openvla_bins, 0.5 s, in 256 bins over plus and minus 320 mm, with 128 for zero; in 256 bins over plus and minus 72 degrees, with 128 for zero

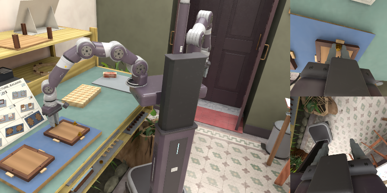R 428 -160 1695, -6 88 47, 93 -13 35, 71. L -506 149 1219, -5 88 47, 40 -41 82, 19. Base. Camera 786, 6 -89 -46

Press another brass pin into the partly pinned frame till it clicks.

128 128 128 128 128 128 193 140 110 141 128 128 128 53 128 128 128
